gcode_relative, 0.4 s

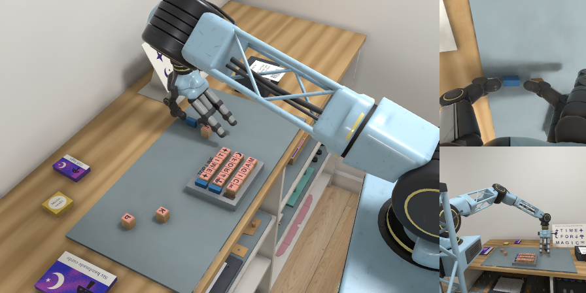R 684 -471 31, -11 2 -99, -98 19 11, 41, tips 0 -34 158, 30 125 157, 0 31 160, -30 125 157. Base. Camera 199 599 996, 26 -69 -67, -94 -35 0

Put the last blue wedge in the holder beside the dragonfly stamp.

G91 G1 X0.0 Y0.3 Z-0.4 A-0.1 B-0.1 C0.0 S35.3
M100 (thumb) 0.0 4.7 -0.1
M100 (middle) 0.0 -3.2 -0.1
